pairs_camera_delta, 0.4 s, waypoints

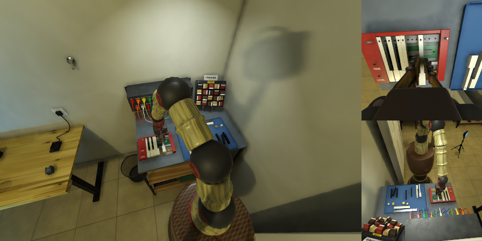R -142 152 1036, 0 65 76, 97 -19 17, 11. Base. Camera 963, 0 -64 -76

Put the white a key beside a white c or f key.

position x=+0 y=+7 z=+8 grip=-4 | base forward=+0 left=+0 turn_left=+0.0
